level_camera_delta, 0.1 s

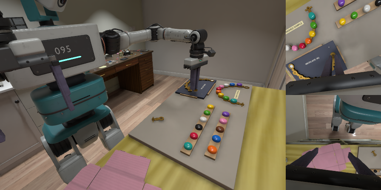R -260 168 250, 0 100 0, 72 0 69, 128. L 249 337 677, 0 100 0, -84 0 -55, 10. Base. Camera 1221, -5 47 88, 99 10 0

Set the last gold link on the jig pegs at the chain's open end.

R500500500 L501506503500503499490 B500500500
